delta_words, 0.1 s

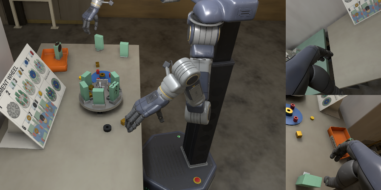R -278 842 1600, -1 100 1, -60 0 -80, 47, tips 15 16 125, 23 77 125, 6 78 126, -10 40 66, -21 40 59. L 33 713 705, 0 100 0, 98 0 22, 96, tips 15 12 123, 21 -106 124, 4 -106 125, -13 -107 122, -28 -104 102. Base. Camera 987, 2 64 77, 100 -4 0

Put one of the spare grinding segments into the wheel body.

R right 29 down 14 away 16 ccw 10 tipright 1 open 1t500499500r500500500l500500499 L right 0 B500500500
